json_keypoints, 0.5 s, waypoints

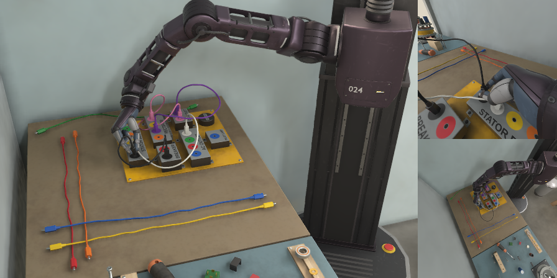R 345 -590 45, 41 51 -75, 77 -64 -1, 0, tips 18 35 103, 13 51 106, 6 38 53, -8 36 47, -19 35 43. Base. Camera 1417 -104 829, -81 -21 -55, -24 97 -1
{"arm": {"points": [295.4, -651.5, 135.1, 337.2, -583.8, 44.7, 352.5, -596.6, 44.4], "thumb": [17.9, 34.5, 103.2], "index": [13.0, 51.3, 106.2], "middle": [5.9, 38.0, 52.7], "ring": [-8.2, 36.0, 47.1], "little": [-18.5, 35.2, 43.2]}, "base": [0.0, 0.0, 0.000]}

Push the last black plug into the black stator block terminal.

{"arm": {"points": [298.1, -654.9, 127.5, 333.1, -583.2, 37.3, 349.8, -594.9, 36.8], "thumb": [18.1, 63.9, 85.3], "index": [20.9, 14.4, 84.2], "middle": [5.9, 38.0, 52.3], "ring": [-8.3, 36.0, 46.6], "little": [-17.7, 35.3, 42.4]}, "base": [0.1, 0.0, 0.000]}
